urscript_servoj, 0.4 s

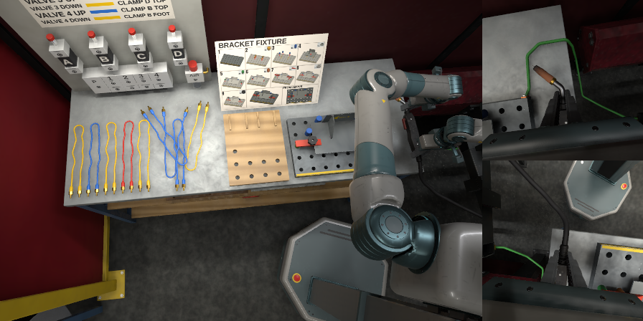R joints 76 23 -103 108 -109 79 -109, 504 -60 32, 0 -4 -100, -32 95 -3, 19. L joints 78 9 -103 74 -111 72 92, 698 7 38, 20 6 -98, 34 -94 1, 14. Torso joints 791. Base. Camera -55 541 1199, 29 6 -96, 25 -97 2
servoj([1.3189, 0.3956, -1.8052, 1.8878, -1.9098, 1.3734, -1.9080]) # right
rq_move(217) # right
servoj([1.3680, 0.1590, -1.7950, 1.2993, -1.9322, 1.2602, 1.5974]) # left
rq_move(227) # left
set_torso([0.791])
set_base([0.000, 0.000, 0.0000])

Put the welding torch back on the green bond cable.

servoj([1.2737, 0.3853, -1.8295, 1.8410, -1.9549, 1.3415, -1.9211]) # right
rq_move(255) # right
servoj([1.3228, 0.1428, -1.8115, 1.2498, -1.9614, 1.2181, 1.5721]) # left
rq_move(255) # left
set_base([0.000, 0.000, -0.0002])
